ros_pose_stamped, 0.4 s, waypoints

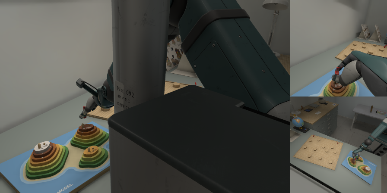R 167 686 133, -39 51 -77, 79 62 1, 2, tips 15 33 124, 16 57 125, 7 45 63. Base. Camera -224 -1 541, 64 65 -40, 72 -70 3
pose: {position: {x: 0.1670, y: 0.6858, z: 0.1333}, orientation: {x: -0.410, y: -0.847, z: -0.153, w: 0.303}}
gripper: {position: 0.0024}
thumb: {thumb_x: 0.0154, thumb_y: 0.0335, thumb_z: 0.1238}
index: {index_x: 0.0160, index_y: 0.0566, index_z: 0.1253}
middle: {middle_x: 0.0065, middle_y: 0.0451, middle_z: 0.0626}
base: {forward: 0.0000, left: 0.0000, turn_left: 0.000}

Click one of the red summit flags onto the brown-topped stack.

pose: {position: {x: 0.1633, y: 0.6875, z: 0.1330}, orientation: {x: -0.409, y: -0.847, z: -0.153, w: 0.304}}
gripper: {position: 0.0000}
thumb: {thumb_x: 0.0161, thumb_y: 0.0404, thumb_z: 0.1219}
index: {index_x: 0.0169, index_y: 0.0491, index_z: 0.1226}
middle: {middle_x: 0.0065, middle_y: 0.0450, middle_z: 0.0624}
